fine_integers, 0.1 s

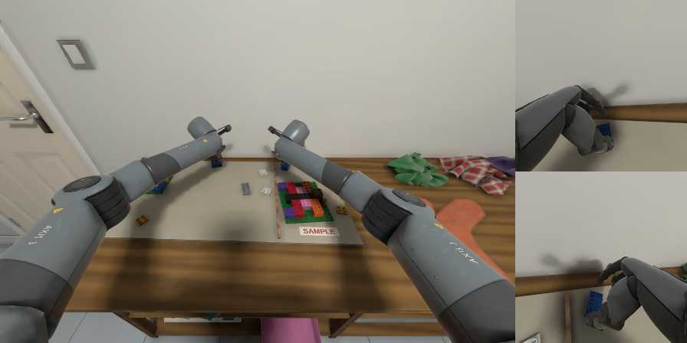R 812 -95 63, 16 23 -96, 82 -57 0, 39, tips 17 8 123, 27 84 124, 6 44 75, -13 40 66. L 817 214 63, 13 -24 -96, -85 -52 1, 27, tips 17 -17 124, 26 -76 125, 6 -44 75, -13 -40 66. Base. Head 3 38. Camera 137 4 506, 79 4 -61, 5 -100 0
81152,-9471,6307,-26487,-13807,-3817,3867,1677,849,12347,2693,8378,12444,560,4354,7456,-1308,3996,6638,81669,21448,6264,25922,-14527,3590,2671,1655,-1667,12369,2615,-7577,12523,560,-4397,7485,-1312,-4030,6634,0,0,0,496,6560

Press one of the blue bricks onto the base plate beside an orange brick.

81152,-9471,6310,-26486,-13807,-3818,3897,1633,881,12339,2691,8396,12445,560,4374,7440,-1331,4011,6572,81598,21447,6332,25920,-14530,3590,2692,1662,-1639,12371,2578,-7584,12520,560,-4402,7421,-1339,-4102,6574,-1,0,-1,491,6560
